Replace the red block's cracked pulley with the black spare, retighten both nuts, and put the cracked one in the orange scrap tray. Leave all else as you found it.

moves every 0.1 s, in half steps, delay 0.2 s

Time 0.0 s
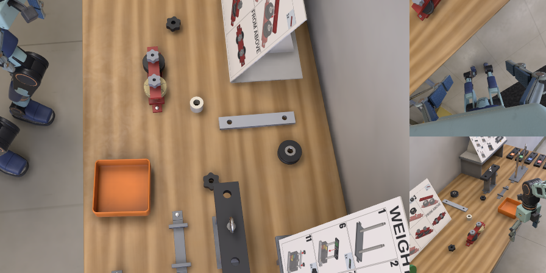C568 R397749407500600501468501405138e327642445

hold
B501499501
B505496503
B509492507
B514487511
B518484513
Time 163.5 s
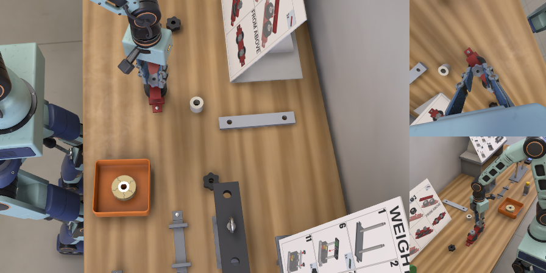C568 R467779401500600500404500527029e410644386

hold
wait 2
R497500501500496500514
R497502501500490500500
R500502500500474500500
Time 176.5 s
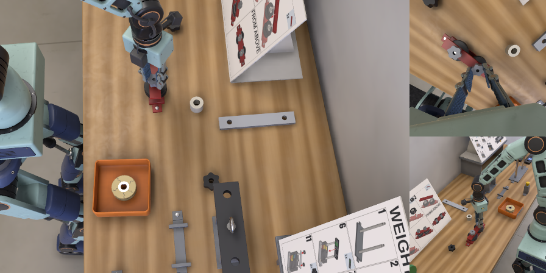C568 R467779401499600500587501450029e413644378

R500502500499608497500
R500502500499606497500
R500502500499604497500
R500502500499606497500
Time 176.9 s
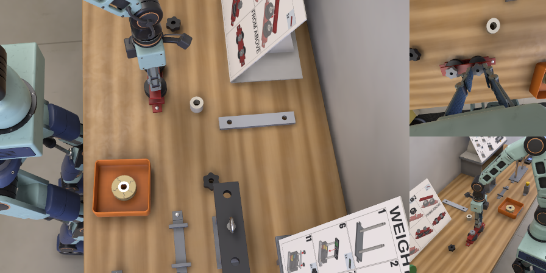C568 R467779401499600500514501401029e413644380

R500502500499604497500
R500502500498604499500
R500502500500606500500
R500502500500606500500
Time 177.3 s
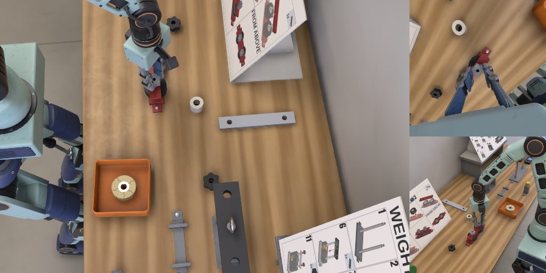C568 R467779401500600500438500421029e411644383

R500502500500604500500
R498502499500604500500
R498502499500596500500
R498502499500562500500
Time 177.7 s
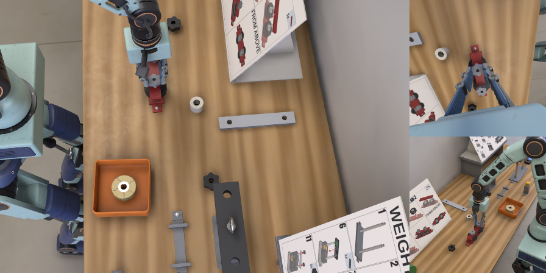C568 R467779401500600500401500490029e411644385

hold
R498502499500504500500
hold
hold
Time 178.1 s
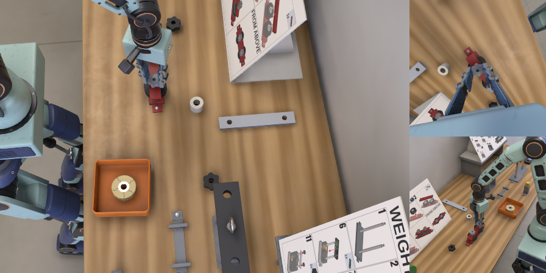C568 R467779401500600500404500527029e410644386

R498502499500496500514
R498502499500490500500
R500500500500474500500
R502500501500454500500
